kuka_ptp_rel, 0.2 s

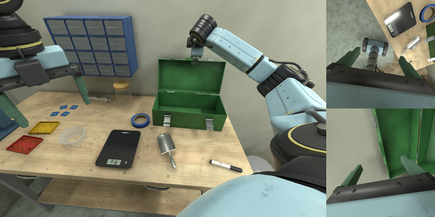R joints 57 73 -35 93 -148 81 -35, 522 -630 1302, 58 -62 -53, -35 40 -85, 110. L joints 112 7 -89 81 111 -97 75, 421 -30 1299, 0 0 -100, 0 -100 0, 110. Torso joints 440. Camera 87 -56 1485, 60 -51 -62, -65 -76 0

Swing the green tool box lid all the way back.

END
